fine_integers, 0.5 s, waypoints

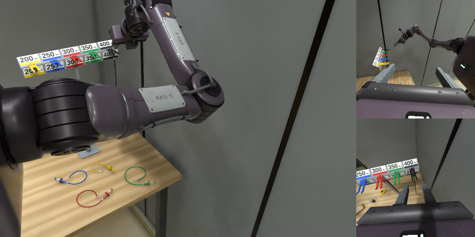R 629 -436 508, 77 8 -63, 9 -100 -1, 36. L 455 114 614, -10 -98 -18, -99 10 3, 110. Base. Camera -333 -239 875, 76 -33 -57, -37 -93 5
62902,-43637,50826,-27965,-1271,-13220,3569,45525,11354,61363,12697,-13709,10330,11000,0,0,0

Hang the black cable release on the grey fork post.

61509,-43895,51101,-27785,-1229,-13429,3569,45735,11403,61289,12707,-13689,10324,11000,10,-1,4
